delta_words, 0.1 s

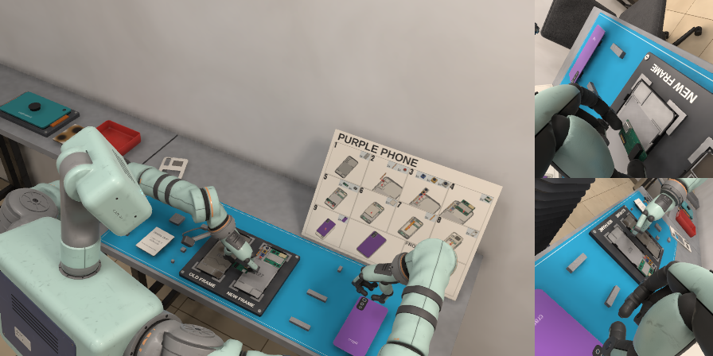R 261 934 693, 0 100 0, -85 0 53, 1, tips 15 29 91, 15 50 92, 6 36 62. L -18 1014 831, 6 99 15, -86 -2 50, 23, tips 13 -15 91, 14 -63 91, 5 -38 53. Base. Camera 1053, 3 66 75, 100 -4 0

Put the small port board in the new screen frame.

R right 0 open 1t499500500i500500500m500500500 L right 4 down 7 near 29 tipnear 1 close 16t500495499i501505498m500500500 B500500500
